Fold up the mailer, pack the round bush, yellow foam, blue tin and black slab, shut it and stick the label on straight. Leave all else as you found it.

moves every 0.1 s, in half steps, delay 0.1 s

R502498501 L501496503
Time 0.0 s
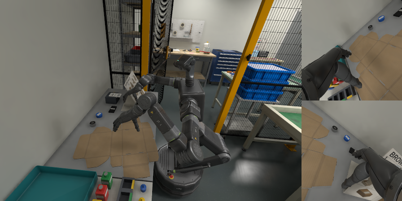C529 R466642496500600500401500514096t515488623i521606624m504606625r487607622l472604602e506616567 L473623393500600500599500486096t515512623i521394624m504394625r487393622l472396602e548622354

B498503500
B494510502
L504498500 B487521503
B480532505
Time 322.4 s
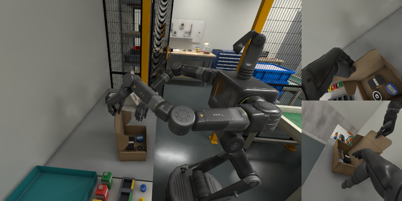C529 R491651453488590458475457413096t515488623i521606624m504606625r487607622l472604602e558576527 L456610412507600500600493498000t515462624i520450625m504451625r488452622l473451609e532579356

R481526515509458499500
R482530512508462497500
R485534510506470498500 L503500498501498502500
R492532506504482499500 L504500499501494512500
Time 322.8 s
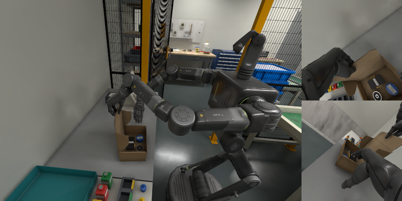C529 R487657456500592461499461408096t515488623i521606624m504606625r487607622l472604602e549580514 L456610412507600500600493498000t515462624i520450625m504451625r488452622l473451609e532579356

R498532501 L508498502500488524500t504466483i499516493r501505497e504514473
R503528498 L513500501499490534500
R503526498 L514500500498494540500
L514502500499498542500
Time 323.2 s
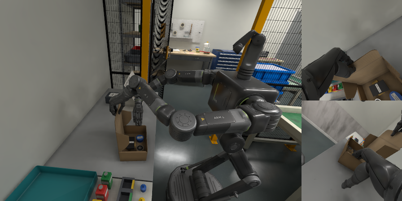C529 R487662456501593462504462408096t515488623i521607624m504607625r487607622l472604602e546587508 L456610412490600500599510503000t515462624i520450625m504450625r488450622l473450609e533581352

L514504500499498542500
R503512498i500497501 L514504500500500543500e510526464
Rm501496501 L516506499499500544500
Ri500496501m501496502 L517508500499498544500
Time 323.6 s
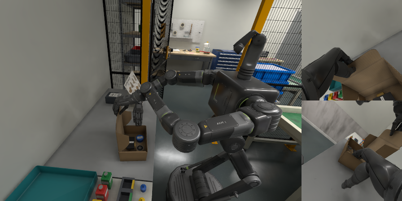C529 R487663456501592461504461408096t515488623i521608623m504609624r487607622l472604602e546589507 L459610412459591499591541503000t514462624i520450625m504450625r488450622l473448610e535588342

Ri501495502m500495502 L517510500498498543500t506467483l501504498
L519514499499498544500
Ri500495502m500494502 L519516499499498544500
Ri500494502 L519516499500498543500e513536491
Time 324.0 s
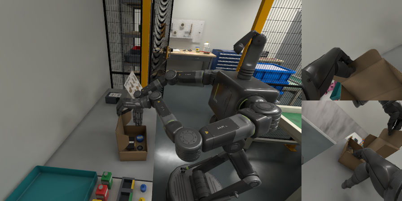C529 R487663456501592460504460408096t515488623i521608623m504609624r487607622l472604602e546589507 L461611412438579498579562502000t515462624i520450625m504450625r488450622l473448610e537593339

Rm500493502 L516518499500498543500e512534497
Ri500494502 L513520498499498544500e513536501
Rm500493502 L513522498499498544500e513540505
L512524499500498546500e514540510
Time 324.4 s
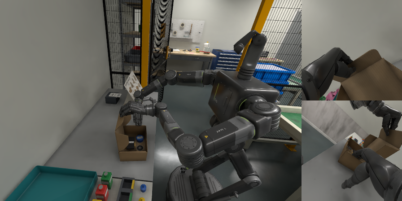C529 R487663456501592460504460408096t515488623i521607624m504608625r487607622l472604602e546589507 L464613412419559497559581501000t515462624i520450625m504450625r488450622l473448609e539599338

Ri500494502 L512524499501498545500e512538514
Rm501493503 L509524499500498543500
Ri500494502 L509524499500500543500
L506526498499500544500
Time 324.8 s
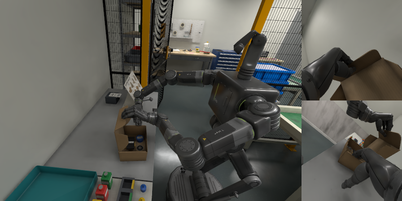C529 R487662456501592460504460408096t515488623i521606624m504608625r487607622l472604602e546589507 L466616412405530496530595500000t515462624i520450625m504450626r488450622l473448609e542607340

Ri500494502m500492502 L506528498500500543500
L504532499500500536500
L503538498501500526500
L497544499503500515500e506522534
